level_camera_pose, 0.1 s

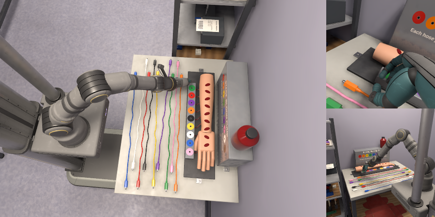R 85 1024 528, 7 89 46, 100 -5 -6, 5, tips 14 27 91, 15 53 92, 5 37 62. Base. Camera 1901, -1 94 35, 100 1 0
R521756382507589546600495494005t500500500i500500500m500500500 B500500500

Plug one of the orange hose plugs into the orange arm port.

R522763385508588546600495493005i499500500m500500501
